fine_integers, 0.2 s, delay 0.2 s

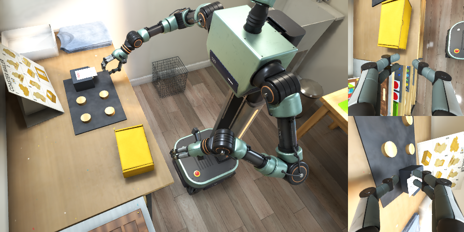R 558 -446 134, 78 11 -62, 63 -7 77, 29, tips 0 -24 145, 12 22 146, -12 23 146. L 409 213 191, 44 -38 -82, -88 0 -47, 26, tips 0 22 145, 12 -21 146, -12 -21 147. Base. Camera 652 535 1028, -29 -50 -82, -91 41 7
55817,-44569,13406,17418,17116,9525,2927,0,-2386,14512,1152,2230,14650,-1151,2273,14632,40909,21301,19149,-19692,21654,-9195,2554,0,2178,14499,1152,-2070,14641,-1151,-2101,14657,0,0,0

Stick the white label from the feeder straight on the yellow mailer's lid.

58653,-51041,13899,16492,16499,8670,2936,0,-2393,14509,1152,2221,14655,-1151,2293,14633,40903,21295,19142,-19704,21662,-9185,2580,0,2188,14497,1151,-2024,14607,-1151,-2157,14657,4,2,-1
